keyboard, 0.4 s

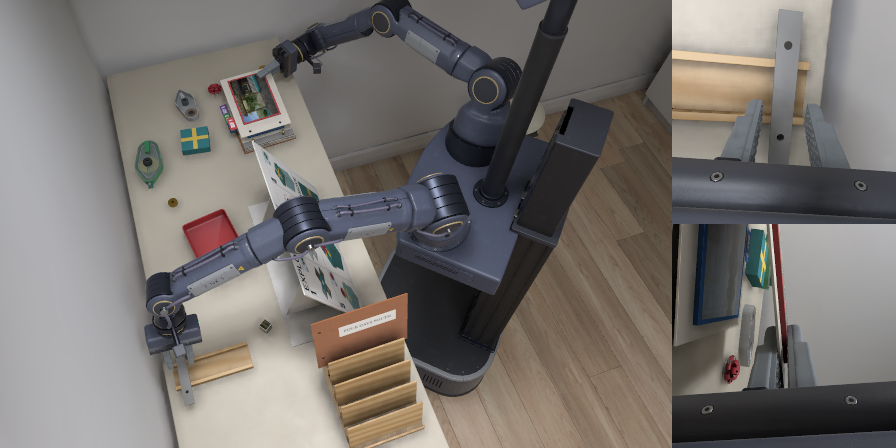R -215 1311 1321, -75 7 -66, 8 -98 -20, 5. L -344 1331 460, -2 96 -28, -95 -11 -31, 34. Base. Camera 1394, 0 85 52, 100 0 0

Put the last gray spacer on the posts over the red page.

R> x5 L> a2 f29 s4
